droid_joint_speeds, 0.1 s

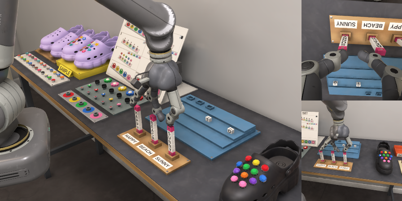R joints 22 11 24 119 -22 59 -123, 501 -7 129, 1 -1 -100, -39 92 -1, 18, tips 0 -19 173, 30 124 157, 0 22 178, -30 124 157. Torso joints 693. Base. Camera 277 -920 666, 18 87 -45, 97 -23 -7

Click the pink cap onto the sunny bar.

[0.00, 0.00, 0.00, 0.00, 0.00, 0.00, 0.00, 0.83, 0.000, -0.009, 0.000, 0.000, 0.000, 0.000, 0.000, 0.000, 0.000, 0.000, 0.000, 0.000, 0.000, 0.000, 0.000, 0.00]
